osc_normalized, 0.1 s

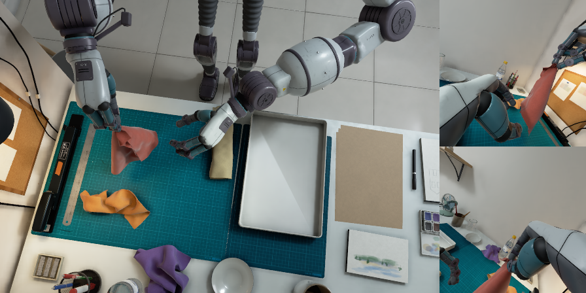R 690 -193 334, 32 15 -93, 92 19 35, 0, tips 21 47 152, 25 67 154, 9 56 78. L 636 -70 156, 7 -86 -50, -99 0 -14, 45, tips 21 -26 153, 30 -90 155, 6 -91 154. Base. Camera 924 78 1038, -29 -3 -96, -14 99 1

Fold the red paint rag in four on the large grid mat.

[0.000, 0.000, 0.000, 0.000, 0.000, 0.000, 1.00, 0.000, 0.000, 0.000, 0.000, 0.000, 0.000, 0.000, 0.000, 0.000, 0.000, 0.000, 0.000, 0.000, 0.000, 0.000, 0.25, 0.000, 0.000, 0.000, 0.000, 0.000, 0.000, 0.000, 0.000, 0.000, 0.000, 0.000, 0.000]
